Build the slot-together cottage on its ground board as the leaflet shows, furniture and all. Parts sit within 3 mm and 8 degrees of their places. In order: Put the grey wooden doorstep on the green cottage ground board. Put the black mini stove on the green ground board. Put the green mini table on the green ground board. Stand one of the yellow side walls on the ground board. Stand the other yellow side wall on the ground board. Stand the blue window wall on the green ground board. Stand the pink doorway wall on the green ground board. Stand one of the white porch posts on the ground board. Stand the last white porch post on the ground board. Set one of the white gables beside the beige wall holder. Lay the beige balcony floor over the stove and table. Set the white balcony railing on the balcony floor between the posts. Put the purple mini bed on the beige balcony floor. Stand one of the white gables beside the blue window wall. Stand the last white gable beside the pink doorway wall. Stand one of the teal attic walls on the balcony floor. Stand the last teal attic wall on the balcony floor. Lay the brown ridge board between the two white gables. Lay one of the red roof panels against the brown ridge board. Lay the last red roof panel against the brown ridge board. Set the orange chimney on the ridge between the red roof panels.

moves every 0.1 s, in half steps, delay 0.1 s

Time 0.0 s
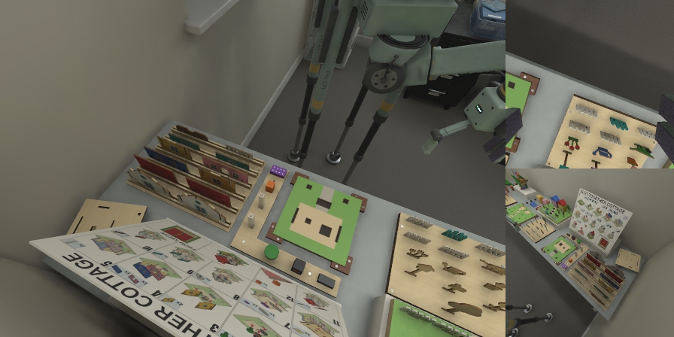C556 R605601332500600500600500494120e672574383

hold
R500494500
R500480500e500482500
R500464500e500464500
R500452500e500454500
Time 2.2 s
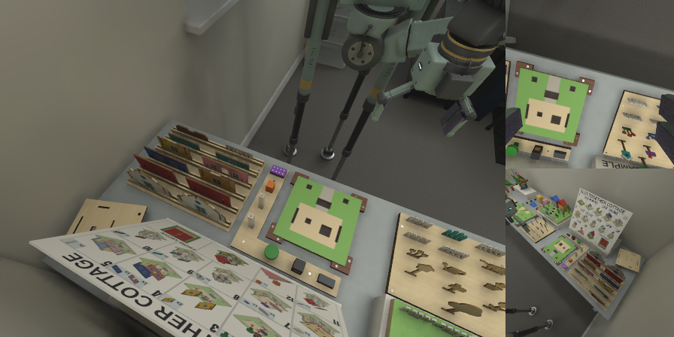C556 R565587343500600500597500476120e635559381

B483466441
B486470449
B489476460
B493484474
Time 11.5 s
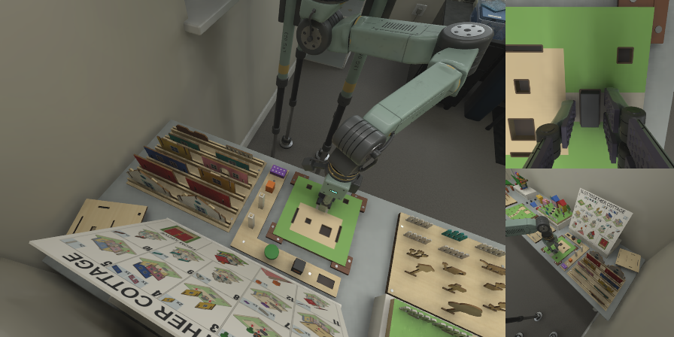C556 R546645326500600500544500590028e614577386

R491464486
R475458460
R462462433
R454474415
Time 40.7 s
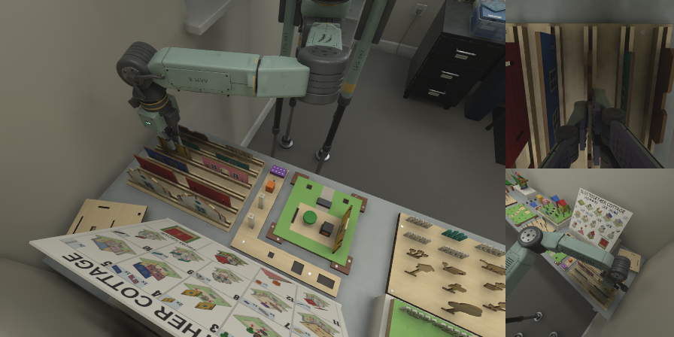C556 R440634366500600500543500590003e531574360

R500482500
R503464499500498500500
R513452494500488500500
R526448489500474500500
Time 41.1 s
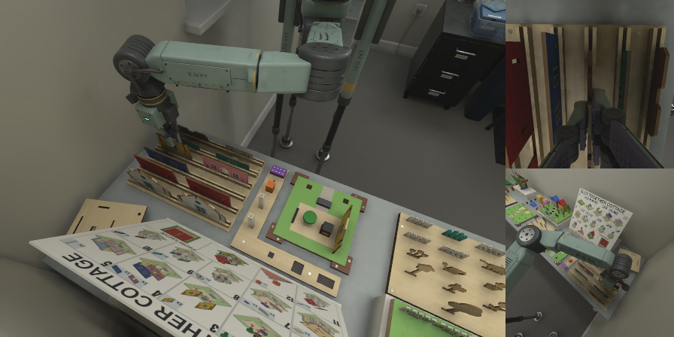C556 R441627366500600500540500592003e532571361

R547450480500466500500
R562454473501462498500
R576458466501462498500
R583462460501460498500
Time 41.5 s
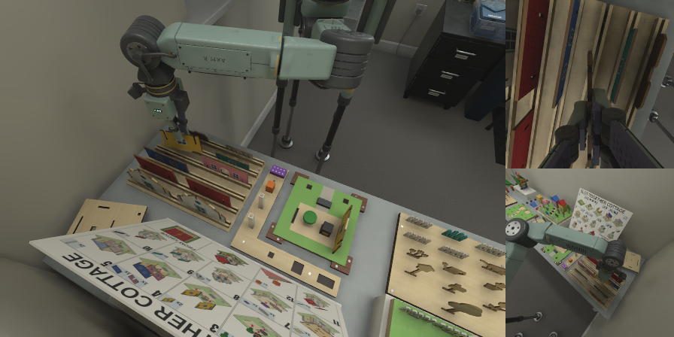C556 R453618361500600500515500599003e544564362

R585472454502460501500
R586480451500460500500
R587488449501462498500
R585494448501462498500
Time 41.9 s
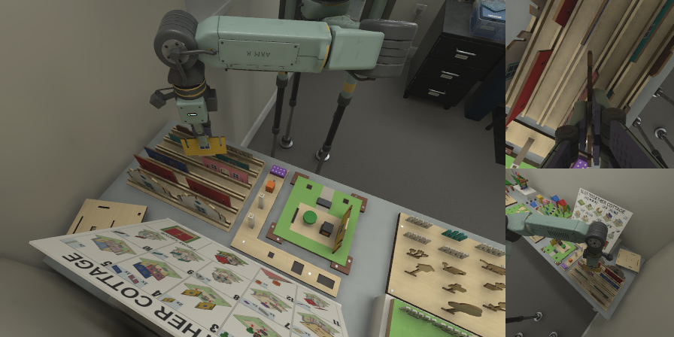C556 R472613351499600500486500599003e561561364

R589496445501462498500
R590498448500462500500
R592496453500462500500
R595496456501460498500
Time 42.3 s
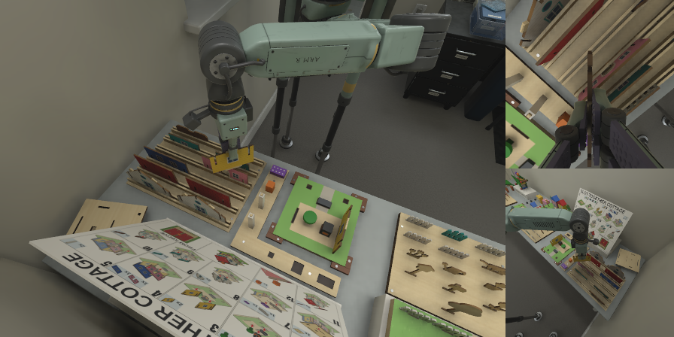C556 R490612340499600500459499591003e577561368

R595496456501460498500
R595502456499462497500
R593510451498460499500
R585520450500462500500
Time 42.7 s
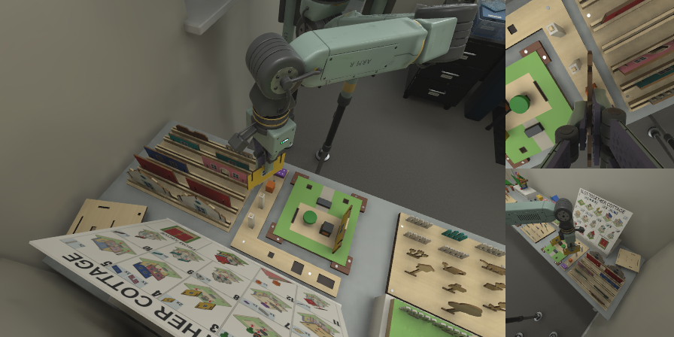C556 R510613330500600500435500576003e590560374

R575536448501462498500
R561548449501462498500
R546558456498460499500
R530558469498464499500
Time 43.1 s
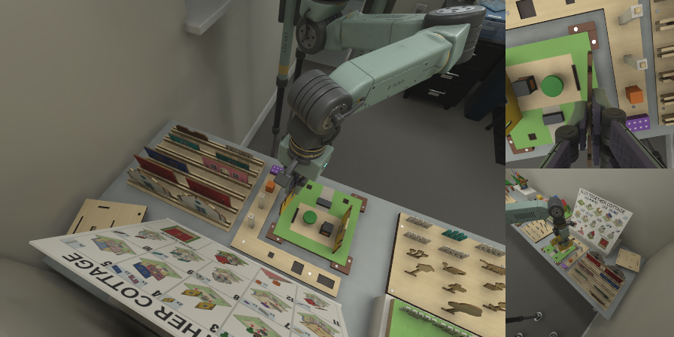C556 R524622320500600501416499555003e595564375

R516550481498474499500
R505534493500486500500
R501520498
hold
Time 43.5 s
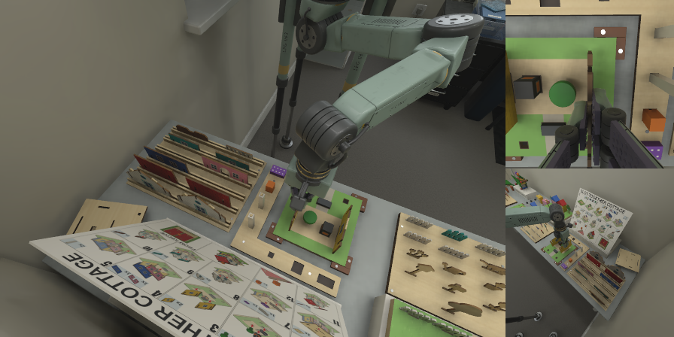C556 R526630318500600500410500544003e596567375

hold
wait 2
R497502501499498502500
R497506503497498501500
R497508503
